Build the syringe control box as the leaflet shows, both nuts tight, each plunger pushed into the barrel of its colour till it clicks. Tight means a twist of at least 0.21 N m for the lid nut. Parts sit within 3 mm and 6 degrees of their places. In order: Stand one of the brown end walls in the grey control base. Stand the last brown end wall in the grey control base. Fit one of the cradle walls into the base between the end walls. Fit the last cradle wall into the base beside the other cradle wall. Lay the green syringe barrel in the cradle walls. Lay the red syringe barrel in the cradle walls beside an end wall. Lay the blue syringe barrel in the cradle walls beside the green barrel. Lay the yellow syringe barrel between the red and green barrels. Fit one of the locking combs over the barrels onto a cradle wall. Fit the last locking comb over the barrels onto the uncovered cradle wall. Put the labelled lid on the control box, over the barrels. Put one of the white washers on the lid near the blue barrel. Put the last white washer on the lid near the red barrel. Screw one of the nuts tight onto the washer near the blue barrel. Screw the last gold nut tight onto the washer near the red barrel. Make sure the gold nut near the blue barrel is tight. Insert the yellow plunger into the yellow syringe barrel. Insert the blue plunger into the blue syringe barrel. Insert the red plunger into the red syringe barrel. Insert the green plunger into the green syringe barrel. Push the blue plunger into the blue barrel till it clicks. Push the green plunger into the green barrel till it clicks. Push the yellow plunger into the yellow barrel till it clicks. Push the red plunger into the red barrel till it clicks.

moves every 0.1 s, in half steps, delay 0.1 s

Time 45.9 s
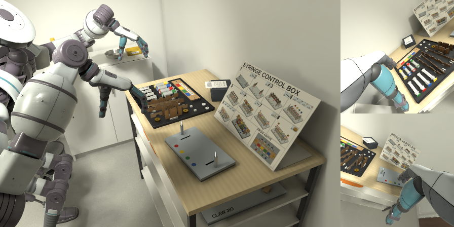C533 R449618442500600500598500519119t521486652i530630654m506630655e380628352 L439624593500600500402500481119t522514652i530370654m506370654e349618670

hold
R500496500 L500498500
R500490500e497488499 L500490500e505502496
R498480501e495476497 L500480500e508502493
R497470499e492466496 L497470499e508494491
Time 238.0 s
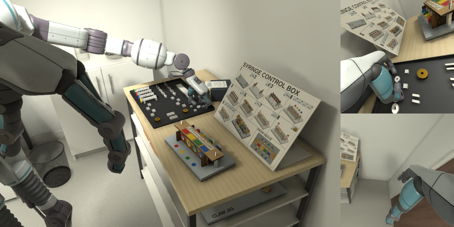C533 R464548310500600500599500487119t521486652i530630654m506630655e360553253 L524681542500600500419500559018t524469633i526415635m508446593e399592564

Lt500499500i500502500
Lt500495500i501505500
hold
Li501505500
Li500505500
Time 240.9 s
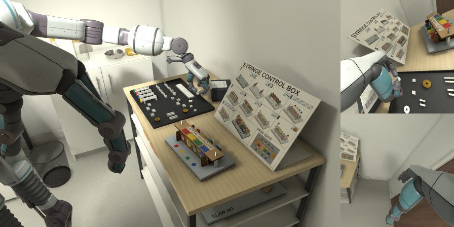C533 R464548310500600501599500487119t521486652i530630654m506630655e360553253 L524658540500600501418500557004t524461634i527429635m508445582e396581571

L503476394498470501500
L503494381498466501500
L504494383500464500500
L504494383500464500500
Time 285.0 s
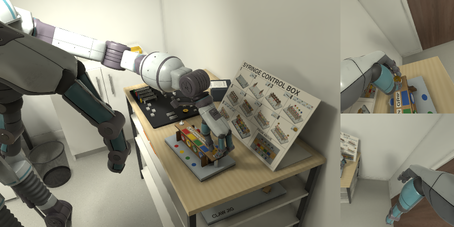C533 R464548310500600500599500487119t521486652i530630654m506630655e360554253 L529657427500600501438499578016t521459652i533423654m508423654e432598526

L500500500498572501500i499509497
L500500500499574503500t502480493m500511496
L500500500501580502500
L499500498501586502500
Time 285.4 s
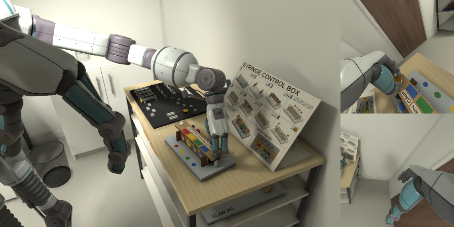C533 R464549310500600500599500487119t521486652i530630654m506630655e360554253 L530657427500600500486500599016t521459652i534424654m509423654e439590521

L502502499503592501500e552474390
L501502497503598501500
L501502497504602501500
L501502497504600501500t502479493m499512495
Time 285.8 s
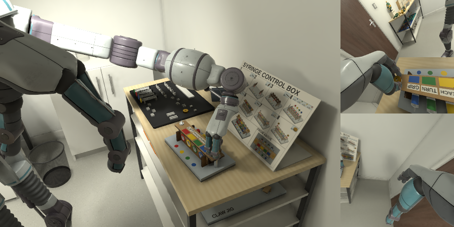C533 R464548310500600500599500486119t521486652i530630654m506630655e360553253 L530657427500600499552501585016t521459652i534424654m509423654e449586500

L499502498504578501500
L500500500506540500500
L498500501506512500500
hold
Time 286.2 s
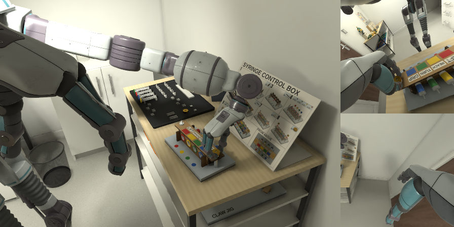C533 R464549310500600501599500487119t521486652i530630654m506630655e360553253 L530657427500600499584500554015t522460653i534424654m508424654e455579475

Lt501480493i498508497m500509496
L500502500503498501500t500490497i499504499m500505498
L500500500503494501500t501500500i501500500m500501500
L498500501502490499500t500501500i500499500m500499500
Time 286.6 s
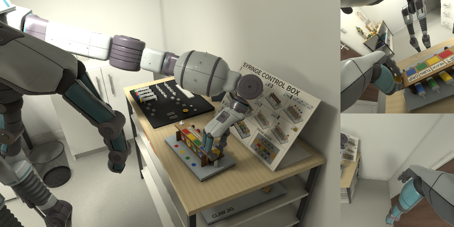C533 R464548310500600500599500487119t521486652i530630654m506630655e360553253 L530657427499600500584500555017t522460653i534423654m508424654e455578474

L498500501502488499500
L499502503500466500500t500500499i499499500m500499500e491514562
L501502502500430500500i500499500m500499500
L497500503498406501500t500501500i500498500m500498500
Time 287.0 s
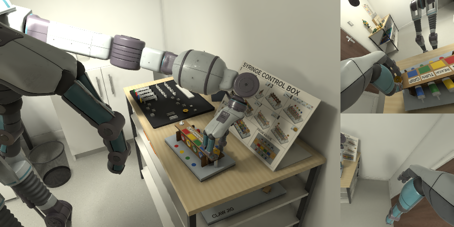C533 R464549310500600501599500487119t521486652i530630654m506630655e359553253 L530657427500600502571499570021t522463653i534421654m508422654e454580480

L497498503496396499500i500498500m500498500e448542654
L497496503496398499500t501500500i500499500
L496496501496408499500i500501500
L495500497495416497500
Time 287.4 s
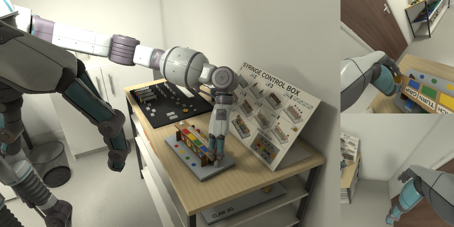C533 R464548311500600501599500487119t521486652i530630654m506630655e359553253 L530657427498600502508498600024t522464653i534420654m508420654e446587509

L497500497495420497500
L497500499497422497500e462516559
L497500499497424499500e457542535
L497500499497424499500e451574510
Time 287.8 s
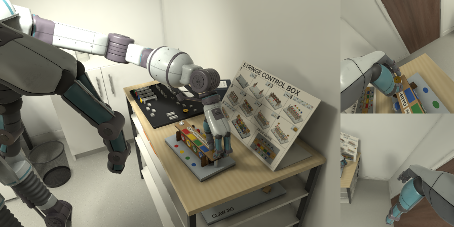C533 R464548310500600501599500487119t521486652i530630654m506630655e359553253 L529657427498600501452498588023t522464653i534421654m508420654e437590524

L500500500499422498500e451584493
L502500499501418496500
L502500499501414497500m500502499
L502500499501410497500
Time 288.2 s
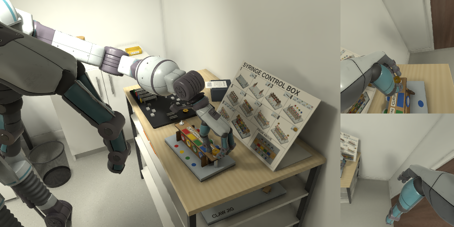C533 R464548310500600501599500487119t521486652i530630654m506630655e360554253 L529657427498600499412499548023t522464653i534421654m508420654e429604524

L501500497501404497500
L501502497502398499500
L501500497504392499500e515536398
L501500497504390499500
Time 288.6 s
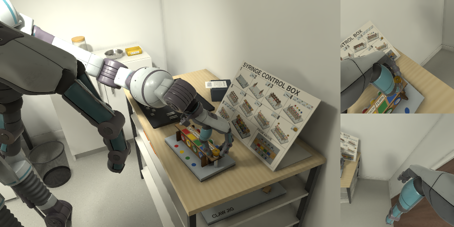C533 R464548310500600500599500487119t521486652i530630654m506630655e360554253 L529657427499600497402498479023t522464653i534421654m508421654e427614512

L503498497504390501500m500499500
L503500497504390501500e528502362
L501498497506418500500
L499500498506460500500
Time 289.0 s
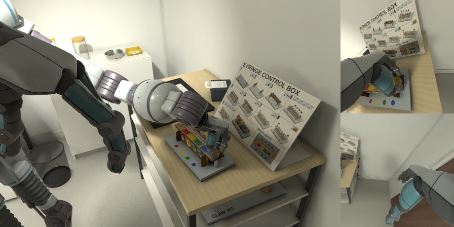C533 R464548310500600500599500487119t521486652i530630654m506630655e360554253 L530657426501600497445498417023t522464653i534421654m508420654e431618487

hold
Lt499500500i500499500
hold
Lt499501500m500499500
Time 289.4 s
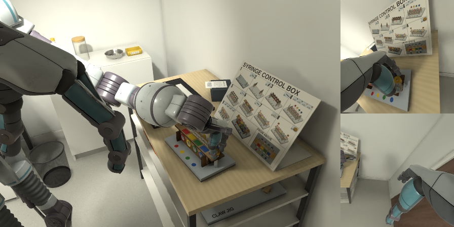C533 R464548310500600500599500487119t521486652i530630654m506630655e360553253 L530657426501600499453500412024t522464653i534421654m508420654e433617481

Lt499502501i500500501m501500501
L500500500500502500500i500503501m501503501
L499498503500506500500i500504500
L499498504500512500500i500505500m500505500
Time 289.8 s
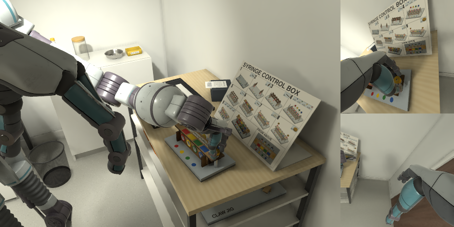C533 R464548310500600501599500487119t521486652i530630654m506630655e360553253 L530657426501600499452500412025t521466653i534421655m509421655e433617481

L499500503500524500500t500494499i499502499m500502499
L500500500500558500500t501484496i499506498m500505497
L497502499500590500500t502475492i498510496m499509495e481494609
L497500503500606500500t503474491i498513495m499511495
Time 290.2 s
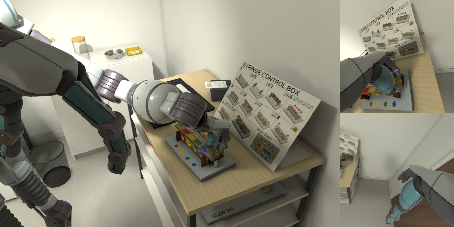C533 R464549310500600501599500487119t521486652i530630654m506630655e360553253 L530657426500600500428500431018t522462653i534424654m509423654e431618488

L497500505498608501500t502473490i498514495m499512494
L499500503496610501500i498515495m500513494e481468614
L499500503496608501500m500513495
L499500503496602499500i497514495
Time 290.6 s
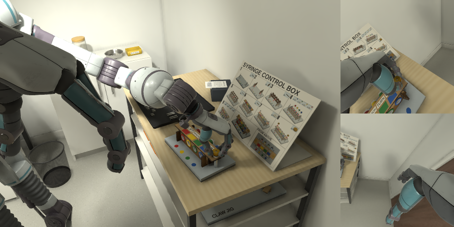C533 R464548310500600501599500487119t521486652i530630654m506630655e359553253 L529657427499600501400499502015t523460652i535425654m508424653e428613512

L499500503496594499500t500475491m500512495e508448563
L501500502496586501500t500477492i497513496
L501500502496580501500e522450522
L500500500496576501500t500478493i497512496m500511495e531442511
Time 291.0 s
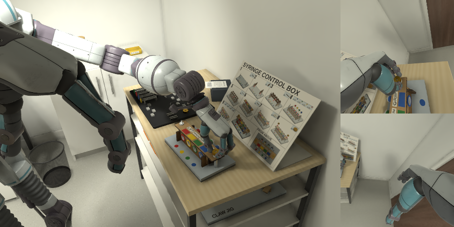C533 R464548310500600500599500487119t521486652i530630654m506630655e360554253 L529657427500600501423499564015t523460652i535425654m508424653e430603524

L501500502499574503500t500479493i497511496m500511496e537440498
L501500502499572503500t500480493m500510496
L501500502499572503500t500481494i498510496
L503500501499578503500
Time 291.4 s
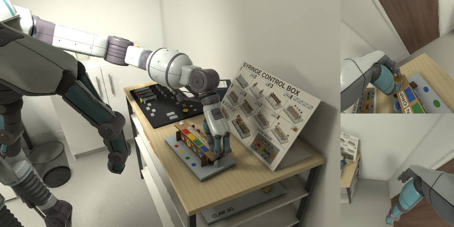C533 R464549310500600500599500487119t521486652i530630654m506630655e360554253 L529657427500600500466500594015t522460652i534425654m508424654e436593524

L503500501501584502500
L502500499501588502500
L502502499503594501500e556462383
L502502499503600501500t500480493
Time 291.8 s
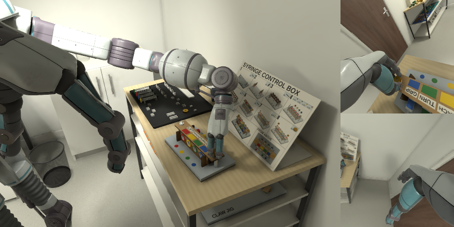C533 R464548310500600500599500487119t521486652i530630654m506630655e360554253 L530657427500600499527501596015t522460652i534425654m508424654e444591508

L502502499504602501500
L501502497504594501500
L501500497504558501500
L499500498506522500500t499479493i497511497m500511496
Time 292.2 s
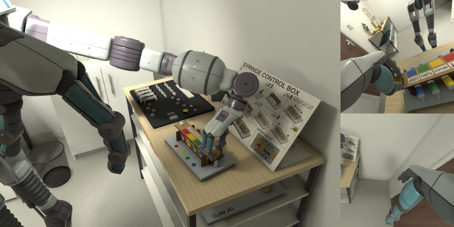C533 R464549310500600500599500487119t521486652i530630654m506630655e360553253 L530657427500600498582501558015t522460652i534425654m508424653e454581480

L500500500
hold
L500502500503500501500t499481494i498510496m500509496
Lt499487496i499507497m500507497
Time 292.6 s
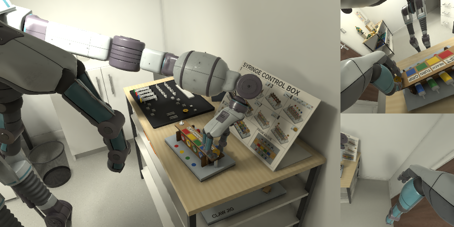C533 R464548310500600500599500487119t521486652i530630654m506630655e360553253 L530657427500600500584500554016t521460652i534425654m508424654e455579474

Lt499488496
Lt499490497i499505498m500505498
L500502500500496500500t500496499i499502499m500502499
L500502500500494500500t500499500i499500500m500499500
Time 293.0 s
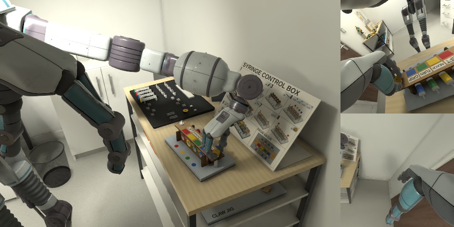C533 R464548310500600501599500487119t521486652i530630654m506630655e360553253 L530657427500600501584500554016t521461652i534425654m508424654e455579473

L499502498500490500500t500501500i500499500
L499502498500480500500m500499500
L500502500500448500500i500499500m500499500e483526590
L501502502500416500500t500501500i499498500m500498500
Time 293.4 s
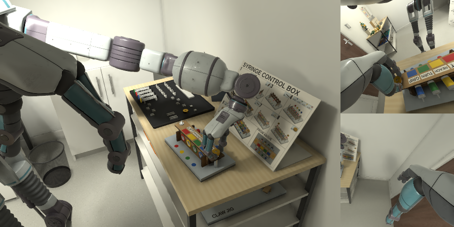C533 R464549310500600501599500487119t521486652i530630654m506630655e360553253 L530657427500600501576499565021t521464653i534423654m508423654e454580478

L497500505497400499500m500498500
L495496504496396499500e441544648
L497494503495402497500
L497496499495410497500
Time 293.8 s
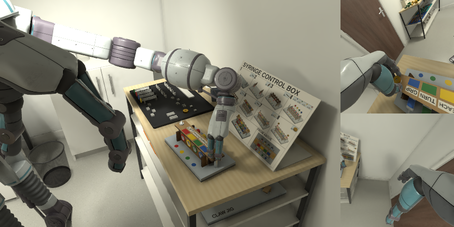C533 R464548311500600501599500487119t521486652i530630654m506630655e360554253 L530657427499600503515497599024t521465653i533421654m508420654e446589505

L497500499495416497500i500501500
L497502499496420499500
L497500499496424499500e457534543
L497500499497426497500e451564518
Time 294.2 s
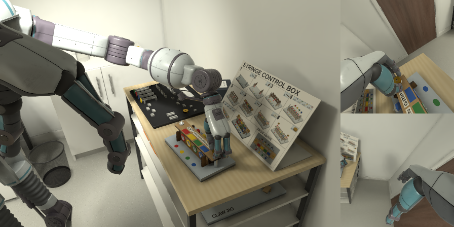C533 R464548310500600501599500487119t521486652i530630654m506630655e360554253 L529657427498600501457498590024t521465653i533422654m508420654e437592522

L498502501499426496500i500499500e455566504
L500500500499424498500
L502498499499422498500
L499502498502416499500
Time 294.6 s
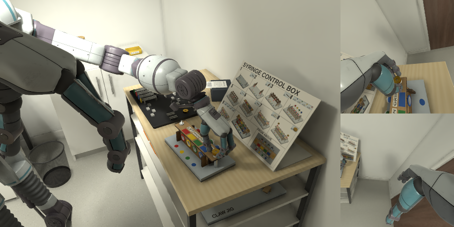C533 R464548310500600501599500487119t521486652i530630654m506630655e360553253 L529657427498600499416499555024t521465653i534421654m508420654e429603524

L499502498502410499500
L501500497502402499500
L502500499504394499500i500501500e510540408
L501502497504390499500
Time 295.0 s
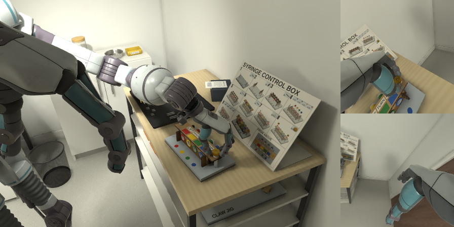C533 R464548310500600500599500487119t521486652i530630654m506630655e360553253 L529657427499600497400498491024t521465653i534420654m508420654e427612515

L501500497504390501500e525522376
L501502497504390501500i500499500
L501498497506398500500
L499500496507434502500
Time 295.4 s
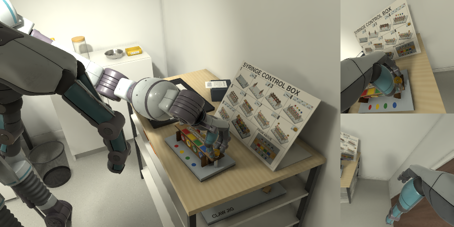C533 R464548310500600500599500487119t521486652i530630654m506630655e360553253 L530657426501600497436498423024t521465653i534421654m508420654e431618492

hold
hold
L498500501502500499500
Lm500499500
